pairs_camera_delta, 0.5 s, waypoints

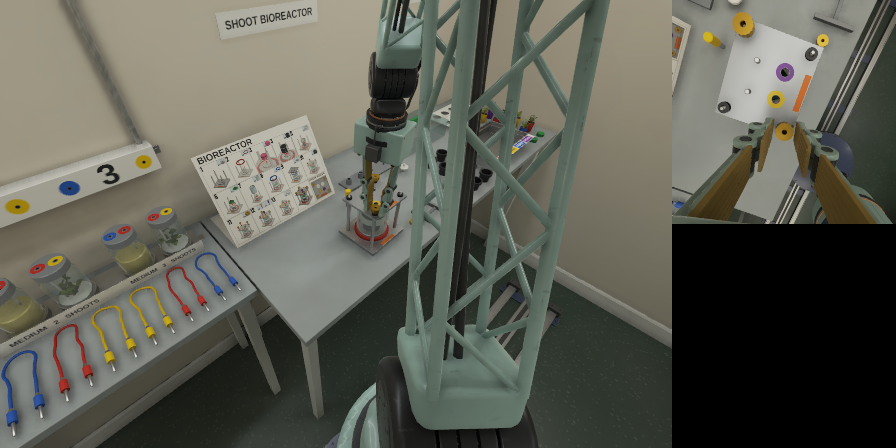R 110 -54 848, 0 72 69, 84 38 -39, 34. Base. Camera 738, 0 -72 -69

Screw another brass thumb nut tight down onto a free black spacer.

position x=+0 y=+0 z=+0 rotation rx=+0.0 ry=+0.2 rz=+0.2 grip=-11 | base forward=+0 left=+0 turn_left=+0.0
